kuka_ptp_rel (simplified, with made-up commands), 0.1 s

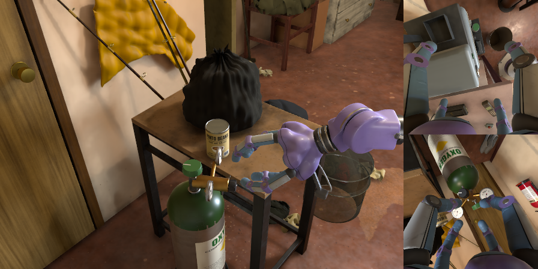R joints -11 22 100 25 -37 5, 631 -382 789, 84 0 -54, 53 20 82, 63, tips 0 -42 179, 42 0 179, -1 41 179, -42 0 179. L joints 49 0 55 48 -131 137, 736 258 892, 0 0 -100, 0 -100 0, 195, tips 0 110 179, 110 0 179, 0 -110 179, -110 0 179. Camera 561 285 1410, 21 -76 -61, -97 -22 -5

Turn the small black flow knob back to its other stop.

R: PTP_REL {A1 -0.99, A2 -0.76, A3 -1.28, A4 -3.47, A5 5.56, A6 2.84}
R: GRIP(63.5)
